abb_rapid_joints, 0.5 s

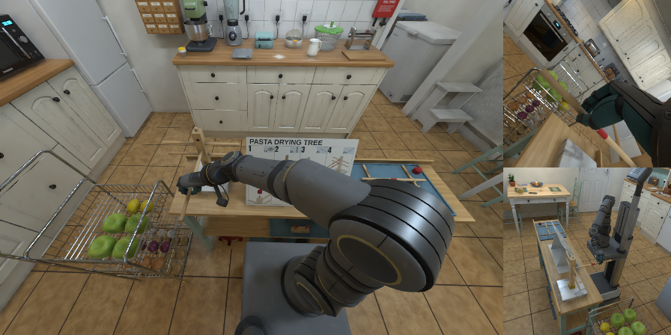R joints -41 -1 2 126 79 34 -107, 285 369 212, 8 32 -94, 2 95 32, 7, tips 12 30 104, 17 49 105, 4 50 105. Torso joints 481. Base. Camera 14 161 687, 62 2 -78, 3 -100 0
MoveAbsJ [-41.2,-1.4,2.0,125.9,78.7,34.1,-107.5], vmax, fine, tool0;
g_MoveTo 6.5;
Set_thumb [12.4,30.4,104.2];
Set_index [17.2,49.0,105.1];
Set_middle [3.9,50.1,105.1];
Set_torso [481.0];
Set_base [0.0,0.0,0.0];

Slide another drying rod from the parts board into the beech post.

MoveAbsJ [-37.4,9.0,-1.2,112.4,70.7,40.3,-103.4], vmax, fine, tool0;
g_MoveTo 0.0;
Set_thumb [13.1,43.4,99.4];
Set_index [17.1,39.4,101.1];
Set_middle [4.0,45.2,103.0];
Set_base [0.0,-0.2,0.0];
